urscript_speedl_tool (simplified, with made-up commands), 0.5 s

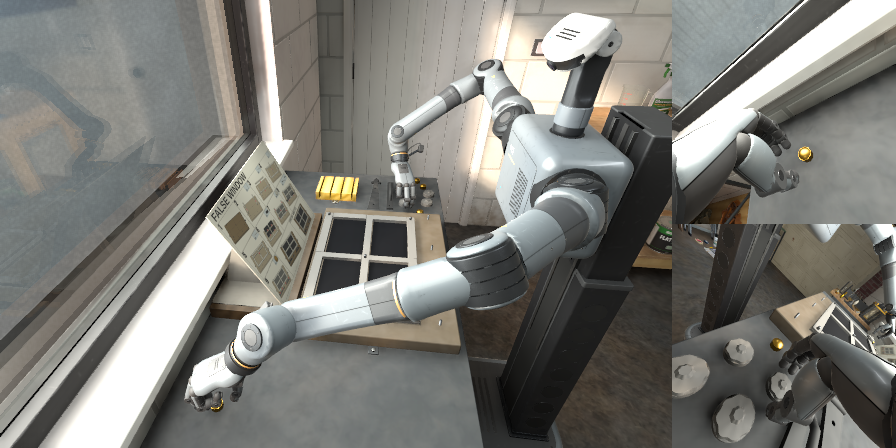R 246 733 1212, 0 100 -2, 11 -2 -99, 54, tips 16 12 124, 27 82 124, 6 82 125, -13 40 67. L -230 692 421, -2 100 0, 99 2 13, 33, tips 17 -22 123, 26 -72 125, 6 -71 125, -13 -40 67. Base. Camera 718, -1 57 82, 100 1 0

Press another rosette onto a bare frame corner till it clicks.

right: speedl(in_tool([0.000, 0.000, 0.007, 0.00, 0.00, 0.00]), a=5)
right: rq_move(112)
right: set_thumb([0.000, 0.000, 0.000])
right: set_index([0.000, 0.000, 0.000])
right: set_middle([0.000, 0.000, 0.000])
right: set_ring([0.000, 0.000, 0.000])
left: speedl(in_tool([0.000, 0.000, 0.000, 0.00, 0.00, 0.00]), a=5)
left: rq_move(168)
left: set_thumb([0.000, 0.000, 0.000])
left: set_index([0.000, 0.000, 0.000])
left: set_middle([0.000, 0.000, 0.000])
left: set_ring([0.000, 0.000, 0.000])
set_base([0.000, 0.000, 0.000])
